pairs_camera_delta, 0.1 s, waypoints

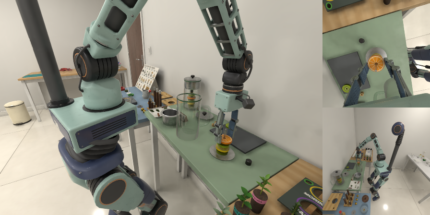R 251 109 568, 4 91 40, -89 21 -39, 56. Base. Camera 1205, -3 -91 -40

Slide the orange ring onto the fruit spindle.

position x=+0 y=+1 z=+1 rotation rx=-0.1 ry=+0.4 rz=+0.2 grip=+8 | base forward=+0 left=-1 turn_left=+0.0
